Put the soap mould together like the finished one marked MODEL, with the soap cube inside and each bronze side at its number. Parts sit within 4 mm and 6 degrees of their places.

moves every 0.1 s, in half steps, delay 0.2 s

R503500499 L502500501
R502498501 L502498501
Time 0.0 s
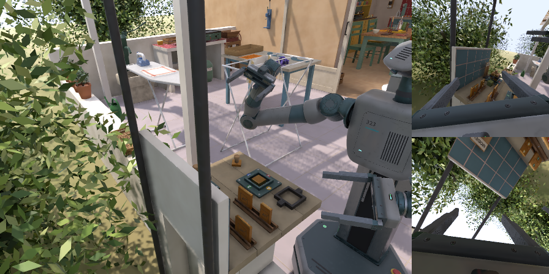C529 R534583488440509421575539447128e560654572 L582632390408512538533470589128e684698357

R502492501e500492500 L502492501e500492500
R503482502e500482500 L503482499e502482501
R504470500e501470498 L504470500e503470502
R504460500e501460498 L504460500e502460501
R503450499e499448502 L502450501e498450499
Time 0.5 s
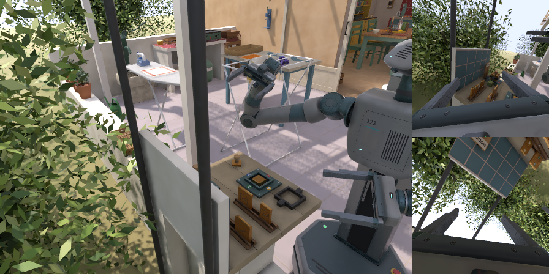C529 R534580488440509421575539447128e560651572 L582629390408512538533470589128e683695357

R502440501e498438503 L502442501e494442494
R502436501e499434506 L502438501e492440493
R504442500e498440503 L503442499e497444496
R504448500e500448500 L503448499e500448500
R504450500e501450498 L503450499e502450501
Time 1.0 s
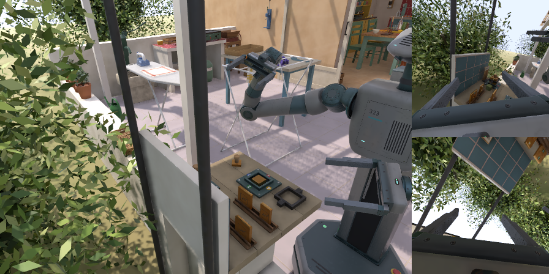C529 R534569488440509421575539447128e560641572 L582617390408512538533470589128e682686356

R503448499e500450500 L503448499e502448501
R503446499e500448500 L502446501e500446500
R503446499e500446500 L503446502e500446500
R503446502e500446500 L503446502e498446499
R503448502e500448500 L503448499e500448500
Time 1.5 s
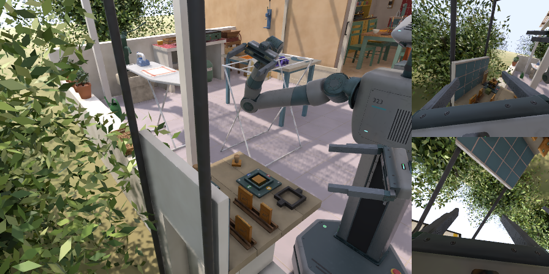C529 R534557488440509421575539447128e560629573 L582606390408512538533470589128e682674356

R503446502e500448500 L503448499e500448500
R503450499e499450497 L503450499e502450501
R503448499e498448499 L502450501e500450500
R504452500e500452500 L502452501e502452501
R504450500e500450500 L502450501e500450500
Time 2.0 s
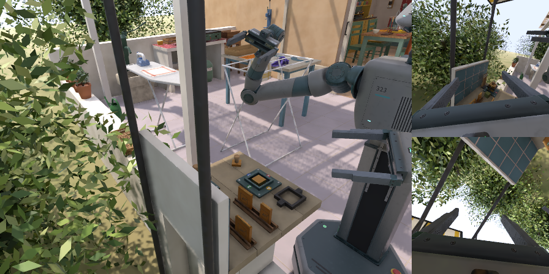C529 R534546488440509421575539447128e560618573 L582594390408512538533470589128e682662356

R504450500e500450500 L504450500e500450500
R503452499e501454498 L504452500e502452501
R502450501e501452498 L504452500e502450501
R502450501e501450498 L502450501e502450501
R503448502e500448500 L502448501e500448500
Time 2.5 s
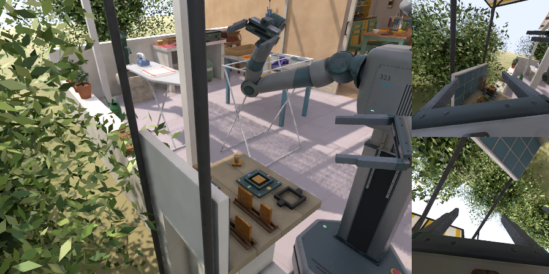C529 R534535488440509421575539447128e560607573 L582583390408512538533470589128e682651356

R504448500e500448500 L503448499e500448500
R504448500e500448500 L503448499e500448500
R504452500e499452497 L504452500e503450502
R504458500e501462494 L503460502e508456507
R504470500e502472492 L503470502e510466508
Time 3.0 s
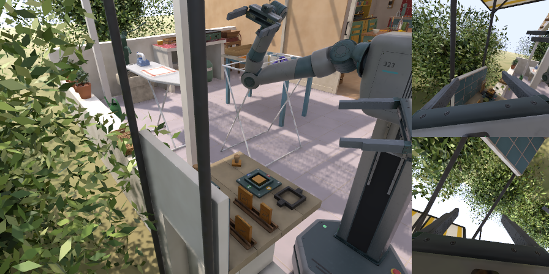C529 R534523488440509421575539447128e560595573 L582572390408512538533470589128e682640356

R503480499 L502480501e506478506
R502492501 L503492499e502490501
hold
hold
hold
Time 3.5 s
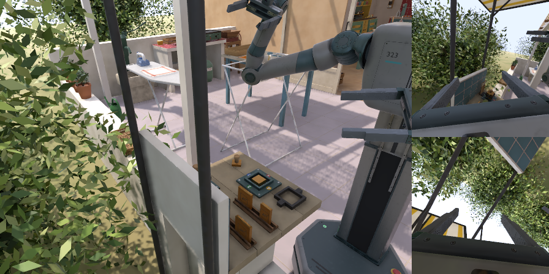C529 R534518488440509421575539447128e560590571 L582567390408512538533470589128e684633357

hold
R498526495505498498460
R492556489514498496460
R483592481522496494460
R479614477527494492482
R478630474530492491500
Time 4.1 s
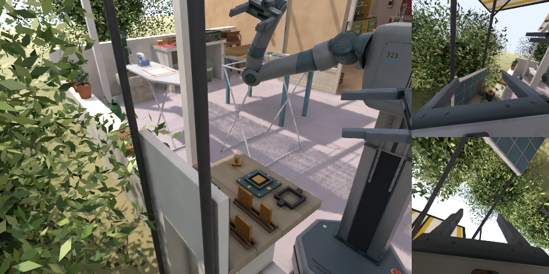C529 R533524487440514421576540450088e561594571 L582567390408512538533470589128e684633357

R478636474530490491500
R478638474531490490500
R478638474531490490500
R477636476531490490500
R477638476531488490500
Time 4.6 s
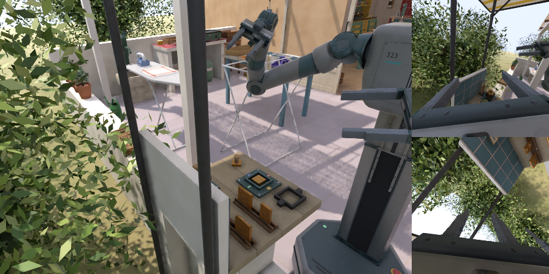C529 R527552481448535422582544464069e568606570 L582567390408512538533470589128e684633357

R479638477531488490500e522530498
R479636477531486490500
R479636477529486489500
R477634476529486489500
R479636477527486488500e504514489
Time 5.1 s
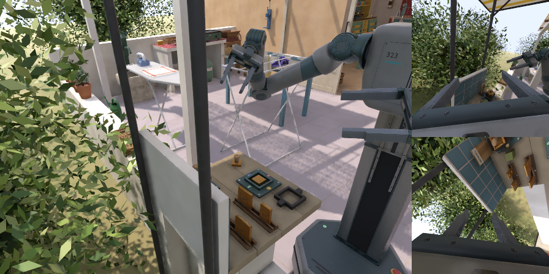C529 R522579476457554428588544481069e572612570 L582567390408512538533470589128e684633357

R479634477527484488500e500514484
R480636478527484488500e496514479
R479634477526482489500e491510475
R479634479525482489500e488512468
R478632478524482486500e485512462
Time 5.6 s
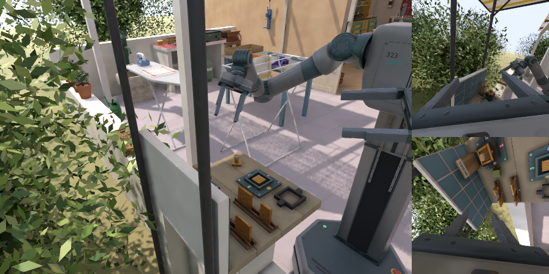C529 R516609471471572436593537500069e573615567 L582567390408512538533470589128e684633357

R480632478524482486500e482512454
R479630477524482486500e480512445
R480632478524482486500e480514441
R480632478522482485500e480514434
R479630479521480487500e478512428
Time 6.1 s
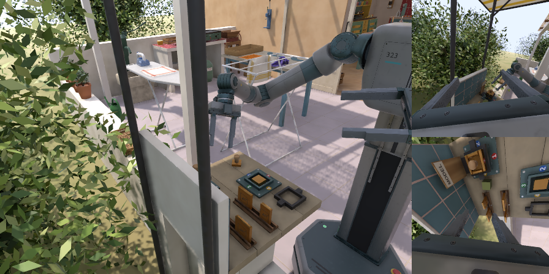C529 R511638466488584448595525519069e570617559 L582567390408512538533470589128e683633357

R479628479521480487500e477510418
R479624479519480486500e475508413
R481618480519482486500e474502410
R485596485516486488500e479500422
R490572490511490492500
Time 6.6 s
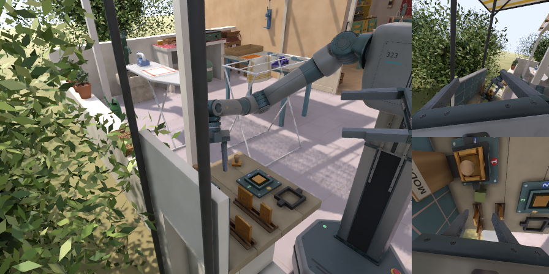C529 R506667461506592461593509537069e564620543 L582567390408512538533470589128e684633357

R494540494506494497500 L503500502
R498518499
hold
hold
hold
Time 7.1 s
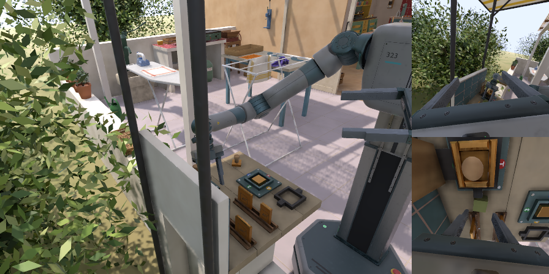C529 R503681459515594469590500544069e561620531 L582567390408512538533470589128e683633357

R499524497
R497548496
R500568496
R499570497
R503564499
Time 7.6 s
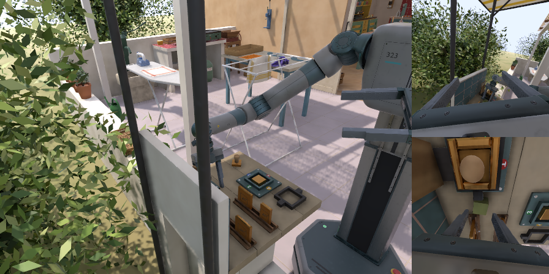C529 R503686458515594470590500544069e561620529 L582567390408512538533470589128e683633357

R502552501
R502532501
hold
hold
hold
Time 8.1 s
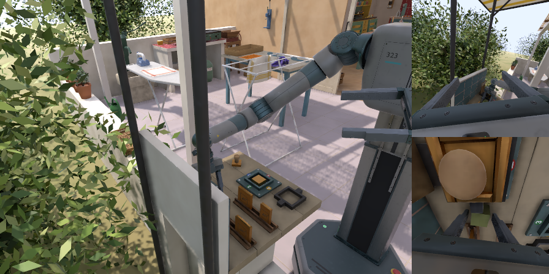C529 R503698458515594469590500544069e563623526 L582567390408512538533470589128e683633357

hold
hold
R502500501500500500475
hold
hold
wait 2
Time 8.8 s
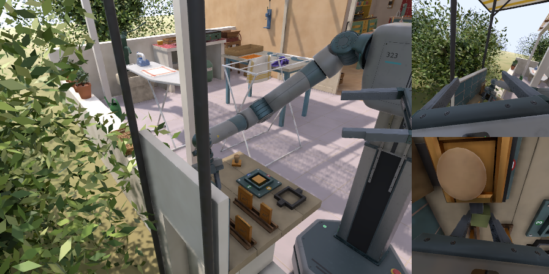C529 R503698458515594470590500544046e563623526 L582567390408512538533470589128e683633357

hold
R502472501
R505442503500504500500e498494520
R517410510500512500500e504498546
R536398518500526500500e519504570
R564412533500546500500e541520598
R587436546498562499500e567532615
